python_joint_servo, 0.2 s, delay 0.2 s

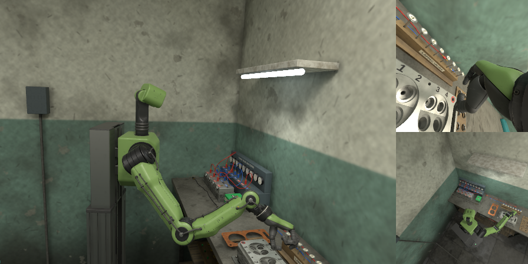R joints 36 20 91 -80 -14, 652 -365 949, 13 -44 -89, 99 3 13, 14, tips 18 26 106, 17 68 107, 7 43 74, -10 40 67. Torso joints 666. Base. Camera 298 -1212 1513, 2 99 -16, 100 -1 5
arm.servo_j([0.622, 0.351, 1.594, -1.392, -0.241])
arm.gripper.move(0.014)
arm.move_thumb(0.018, 0.026, 0.106)
arm.move_index(0.017, 0.068, 0.107)
arm.move_middle(0.007, 0.043, 0.074)
arm.move_ring(-0.010, 0.040, 0.067)
torso.move(0.666)
base.move(0.000, 0.000, 0.000)

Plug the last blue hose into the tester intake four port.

arm.servo_j([0.621, 0.349, 1.595, -1.392, -0.241])
arm.gripper.move(0.015)
arm.move_ring(-0.010, 0.040, 0.066)
base.move(0.000, 0.000, 0.230)
